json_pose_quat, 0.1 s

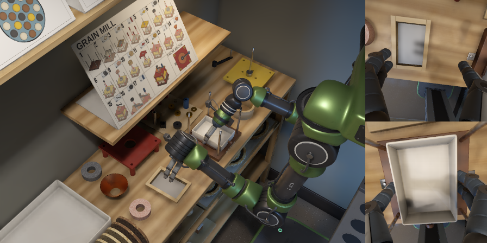R 504 -15 46, 28 0 -96, -1 -100 0, 100, tips 0 -59 145, 12 57 147, -12 57 147. L 494 226 104, 21 1 -98, 6 -100 0, 118, tips 0 68 146, 12 -67 146, -12 -67 146. Base. Camera -57 991 1427, 38 -53 -76, -81 -59 1
{"right": {"position": [0.504, -0.015, 0.046], "rotation": [0.000, 0.990, -0.005, 0.139], "gripper": 0.100, "thumb": [0.000, -0.059, 0.145], "index": [0.012, 0.057, 0.147], "middle": [-0.012, 0.057, 0.147]}, "left": {"position": [0.494, 0.226, 0.104], "rotation": [0.002, -0.994, -0.032, -0.107], "gripper": 0.118, "thumb": [0.000, 0.068, 0.146], "index": [0.012, -0.067, 0.146], "middle": [-0.012, -0.067, 0.146]}, "base": [0.000, 0.000, 0.000]}

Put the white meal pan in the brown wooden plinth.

{"right": {"position": [0.504, -0.015, 0.054], "gripper": 0.109, "thumb": [0.000, -0.064, 0.145], "index": [0.012, 0.063, 0.147], "middle": [-0.012, 0.062, 0.147]}, "left": {"position": [0.507, 0.265, 0.070], "rotation": [0.002, -0.994, -0.028, -0.107]}}
